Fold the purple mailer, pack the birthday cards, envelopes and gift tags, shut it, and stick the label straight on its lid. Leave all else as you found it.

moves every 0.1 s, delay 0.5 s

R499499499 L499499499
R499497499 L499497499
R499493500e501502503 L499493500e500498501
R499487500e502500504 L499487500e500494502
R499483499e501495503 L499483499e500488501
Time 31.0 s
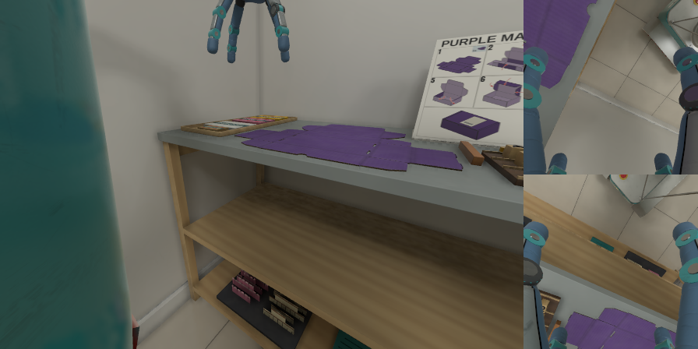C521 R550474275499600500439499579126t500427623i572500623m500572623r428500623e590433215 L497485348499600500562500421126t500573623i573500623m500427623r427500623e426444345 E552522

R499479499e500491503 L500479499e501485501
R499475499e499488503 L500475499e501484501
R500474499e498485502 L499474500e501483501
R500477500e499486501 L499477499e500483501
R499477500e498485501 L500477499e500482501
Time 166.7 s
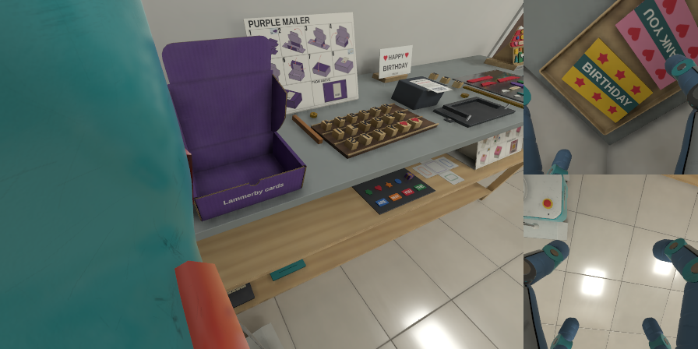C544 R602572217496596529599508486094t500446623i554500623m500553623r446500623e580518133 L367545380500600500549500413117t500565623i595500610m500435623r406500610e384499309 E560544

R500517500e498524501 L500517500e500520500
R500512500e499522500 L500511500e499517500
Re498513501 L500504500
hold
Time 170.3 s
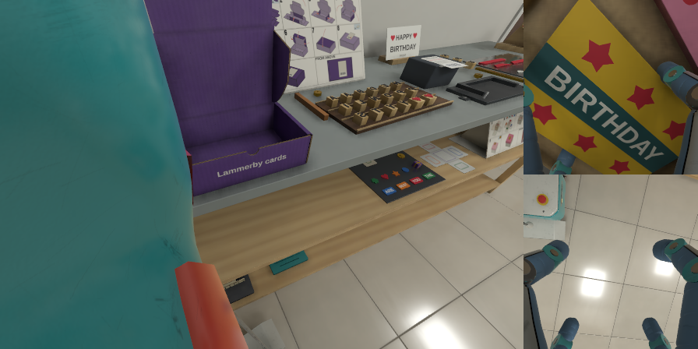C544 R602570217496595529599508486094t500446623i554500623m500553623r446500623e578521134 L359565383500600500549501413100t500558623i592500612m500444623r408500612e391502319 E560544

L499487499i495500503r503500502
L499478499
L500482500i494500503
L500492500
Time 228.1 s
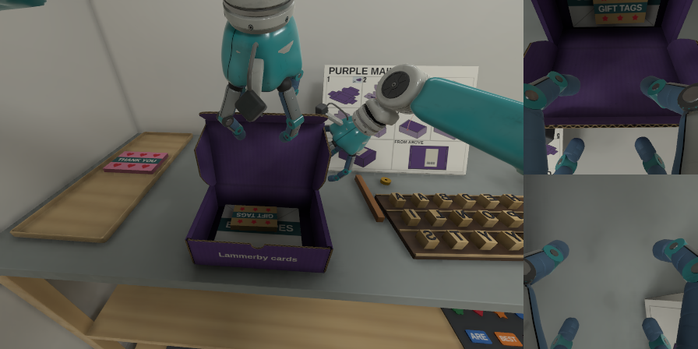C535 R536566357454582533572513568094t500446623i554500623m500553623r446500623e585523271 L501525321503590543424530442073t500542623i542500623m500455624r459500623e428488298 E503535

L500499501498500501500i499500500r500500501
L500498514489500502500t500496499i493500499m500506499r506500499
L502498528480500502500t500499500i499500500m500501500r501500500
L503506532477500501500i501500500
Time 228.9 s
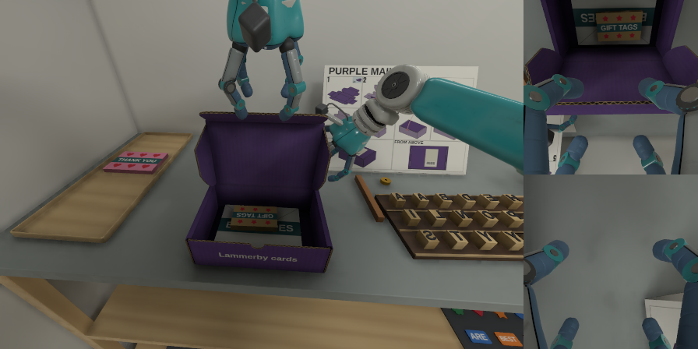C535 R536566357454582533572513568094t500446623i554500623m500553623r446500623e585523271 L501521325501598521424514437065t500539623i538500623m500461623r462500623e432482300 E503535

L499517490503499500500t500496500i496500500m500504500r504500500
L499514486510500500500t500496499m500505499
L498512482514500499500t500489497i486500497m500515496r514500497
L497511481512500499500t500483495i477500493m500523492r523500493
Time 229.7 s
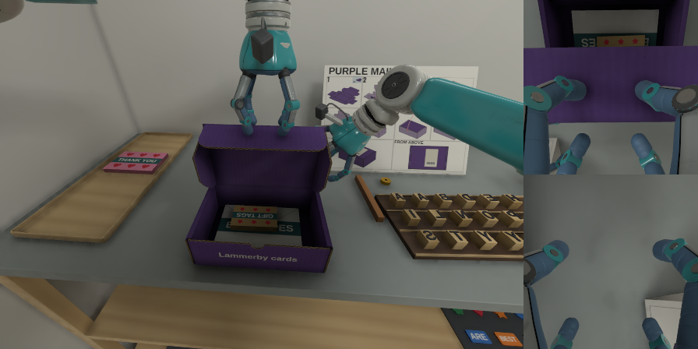C535 R536566357453582533572514568094t500446623i554500623m500553623r446500623e585523271 L502534330500600493424495436058t500536623i536500623m500464623r464500623e440486298 E503535

Lt500505502i503500502m500496502r495500502
Lt500505501i505500502m500495502r494500502
Lt500507502i511500504m500490503r490500503
Lt500509502i516500504m500486503r489500502
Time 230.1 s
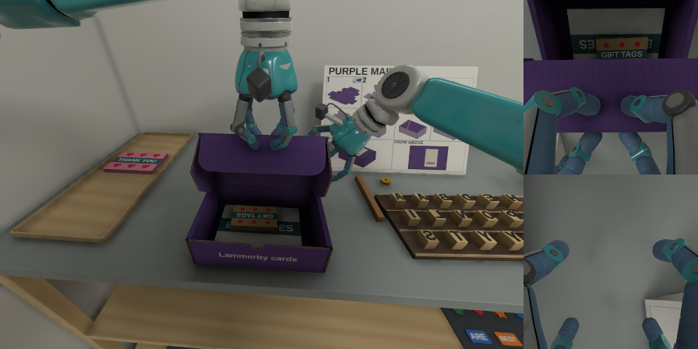C535 R536566357453582533572514568094t500446623i554500623m500553623r446500623e585523271 L501537324501600507424505435027t500520619i521500618m500480619r481500619e433491298 E503535

Lt500508501i516500504m500486502
Li512500502m500489501
Li503500500m500497500r497500500
Lt500502500i497500499m500503499
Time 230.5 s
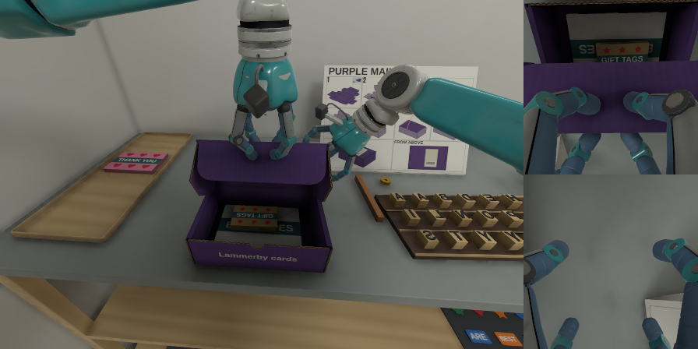C535 R536566357453582533572513568094t500446623i554500623m500553623r446500623e585523271 L501539321501600510423507436034t500525621i522500620m500477621r477500621e432493297 E503535

Li495500499
R494500499 Lt500501501
R482504497500500498500 Lm500502500
R471508496500501497500 Li496500500r501500500
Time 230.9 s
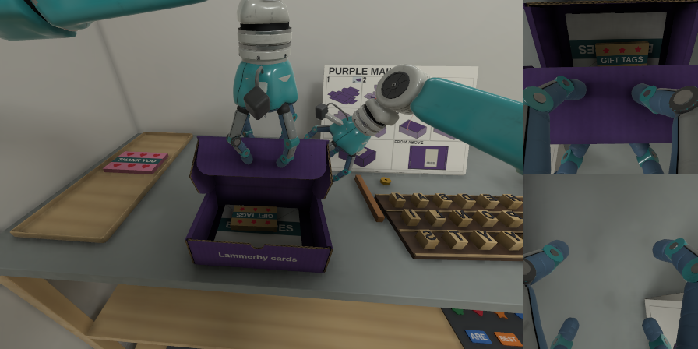C535 R536566357453582533572514568094t500446623i554500623m500553623r446500623e585523271 L501539321501600509423507436058t500533623i538500624m500462624r467500623e432493297 E503535

R467509495500501497500 L498500500m500502500
R467509495500501497500 Li496500500m500503500
R466508495500501497500
R469508495499501497500 Li495500499m500503500
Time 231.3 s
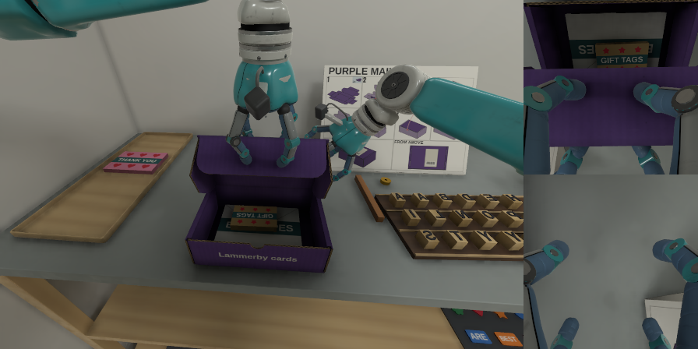C535 R536566357453582533572514568094t500446623i554500623m500553623r446500623e584523271 L501539321501600509423507436058t500535623i537500623m500464623r465500623e432493297 E503535

R476506496499500497500 Lm500503500
R484503495500500498500 L498502499501499500500t500503500i498500500m500500499r498500501
R492501491 L498507494502499500500i499500500r497500501
R497500488 L498511489503499500500m500499500
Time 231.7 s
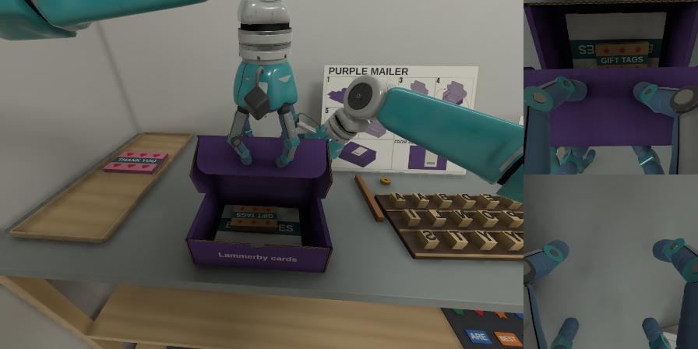C535 R523571355458584533573510567094t500446623i554500623m500553623r446500623e576524272 L501539321501600509423507436057t500535623i536500623m500464623r465500623e432493297 E503535

L498513487503500500500i500500499m500499500r498500500
L498516487503500500500t500505500i505500500m500494500r495500499
L498522486503500501500i506500500m500493500
R500498499 L498525487503499501500t500505499i508500500m500493500r495500499
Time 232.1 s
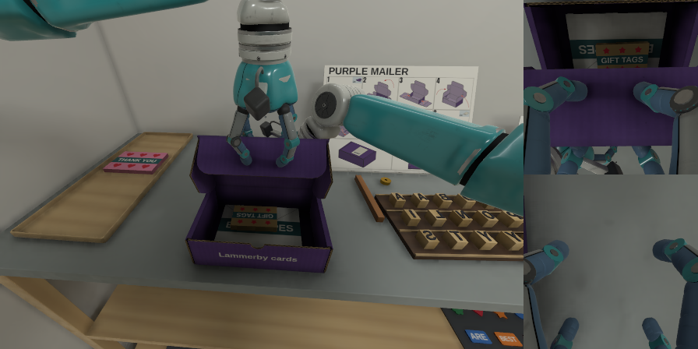C535 R512574354461586533574508567094t500446623i554500623m500553623r446500623e568523273 L501540321501600510424507436058t500535623i536500623m500464623r465500623e431493297 E503535

L499525489504499500500t500505500i508500500m500493500r494500500
L499523492506500500500t500505500i507500500m500494500r495500500
L498520493510500499500
L498515495511500499500i501500500r499500500e495507497
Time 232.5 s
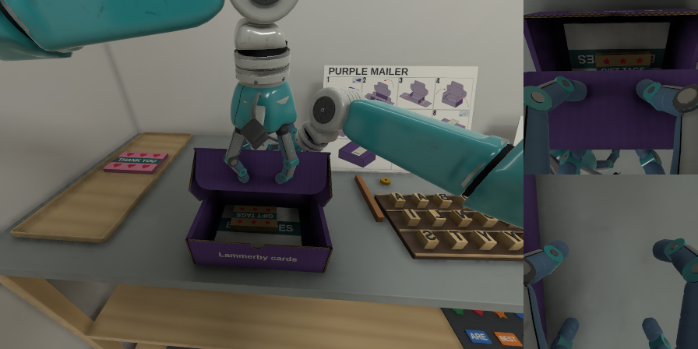C535 R511574351461586533574508567094t500446623i554500623m500553623r446500623e569525271 L501545316502599513424510436063t500539623i537500623m500462623r461500624e429497296 E503535

L498508498507500499500t500497500i495500500m500504500r504500500
L498503500503500500500t500492500i489500500m500511500r511500500
hold
hold
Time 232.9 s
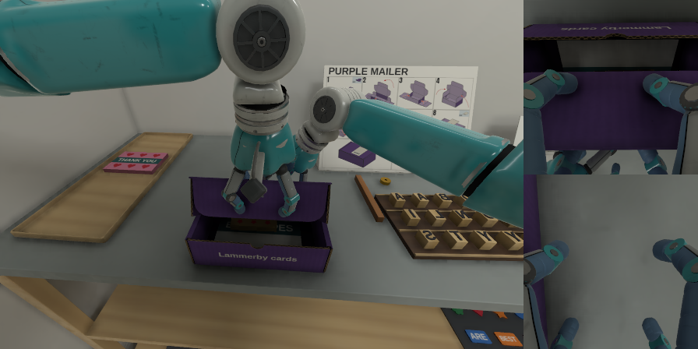C535 R511574351461586533574508567094t500446623i554500623m500553623r446500623e569525271 L501555311501598519424513437079t500546623i546500623m500453623r454500623e428503293 E503535

Lt500495499
hold
hold
L499505498503500500500
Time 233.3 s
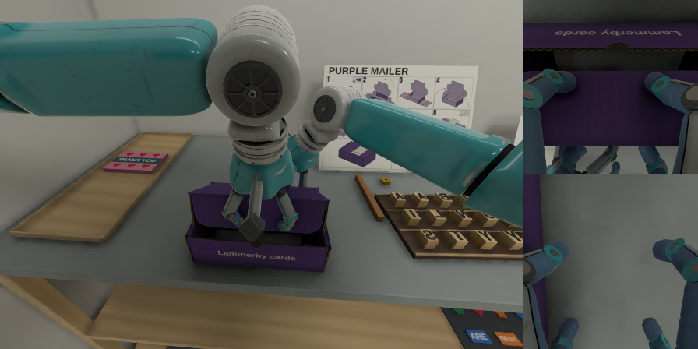C535 R511574351461586533574508567094t500446623i554500623m500553623r447500623e569525271 L500558310502596529424521439079t500546623i546500623m500453623r453500623e427505292 E503535

L498509496507500499500t500499500i497500500m500506500r506500500
L497509494507500499500i499500500m500503500r504500500
L498508494504500500500t500501500m500502500r502500500
L498508494500500500500i500500499m500501500
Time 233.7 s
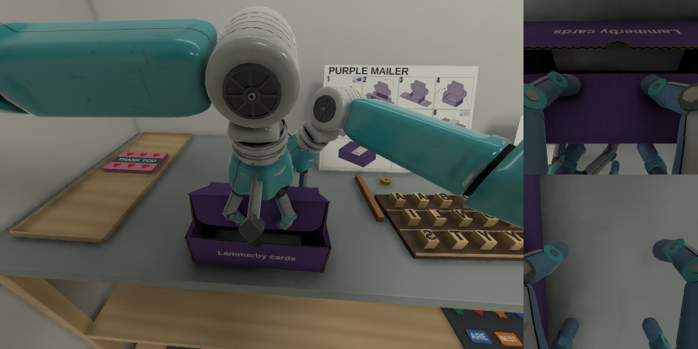C535 R511574351461586533574508567094t500446623i554500623m500553623r447500623e569525271 L500558310502595530424521439075t500543623i543500623m500454623r455500623e427505292 E503535

L498507494497500500500t500501500m500501500r501500500
L499504495i500500499m500501500r501500500
L499502497m500501500
Lt500496500i496500500m500505500r506500500
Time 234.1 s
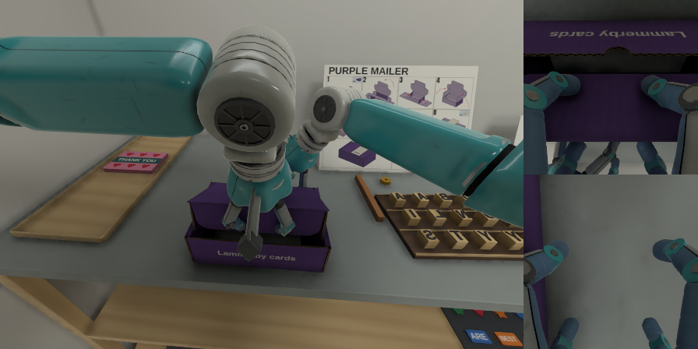C535 R511574351461586533574508567094t500446623i554500623m500553623r447500623e569525271 L500561309504593537424527441075t500543623i543500623m500455623r455500623e426507291 E503535

Lt500492499i490500500m500511499r512500499
L499500499498500501500t500490499i487500499m500514499r515500499
L499497496493500501500t500492499i489500499r514500499
R500498501 L499495493486500501500t500493499m500511499r511500499
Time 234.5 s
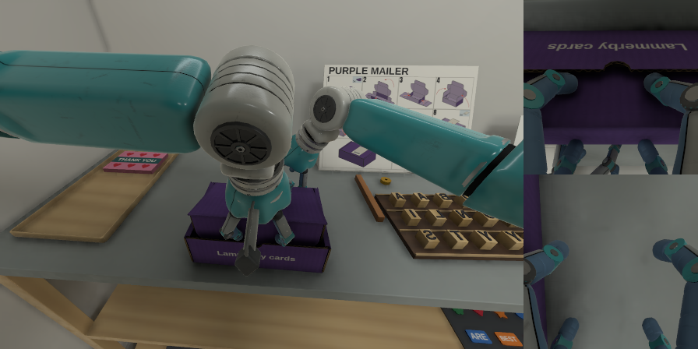C535 R511574351461586533574508567094t500446623i554500623m500553623r447500623e569525271 L500563307503593537424526441079t500546623i545500623m500453623r453500623e426508291 E503535

R500492508 L499499493480500501500i495500499
R503484513 L499504494478500502500t500497500i497500500m500504500r504500500
R517475507500501501500 L500506496482500502500t500505501i505500501m500497501r497500501
R532470495501500502500 L500506498488500501500t500509501i510500501m500490501r490500501
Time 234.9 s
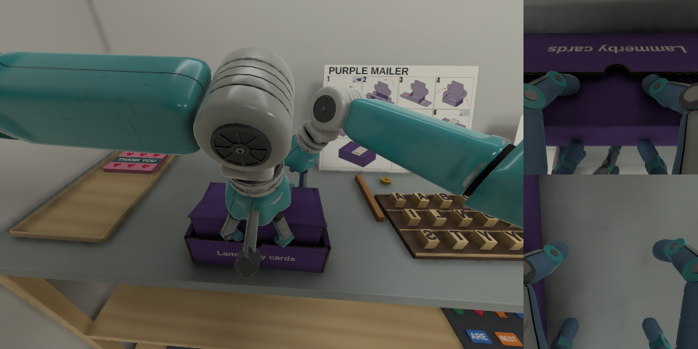C535 R511574351461586533574508567094t500446623i554500623m500553623r447500623e569525271 L500563307503593536424525441074t500543623i542500623m500455623r455500623e426508291 E503535

R539470485501500502500e541508489 L500506498494500500500m500489501r489500501
R525482488e527505492 L500504498i505500500m500490500r490500500
R508494495 L499502500r492500500
hold
